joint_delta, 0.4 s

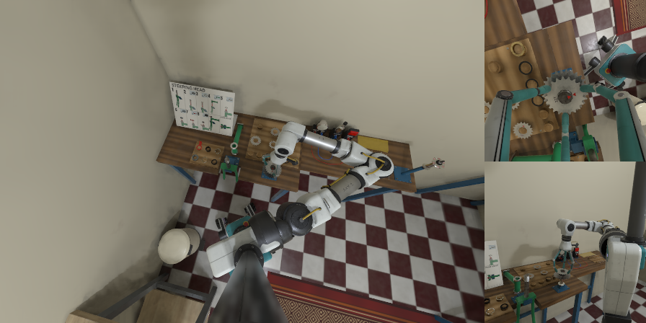R joints 105 89 -96 134 -88 93 127, 312 -317 898, 0 0 -100, -14 99 0, 70, tips 0 -41 199, 36 21 200, -36 21 199. Torso joints 285. Base. Camera 105 -33 1783, 33 -14 -93, -41 -91 0

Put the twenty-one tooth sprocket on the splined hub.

R486500491500484483499485t500508499i489494498m511494498 B500500500
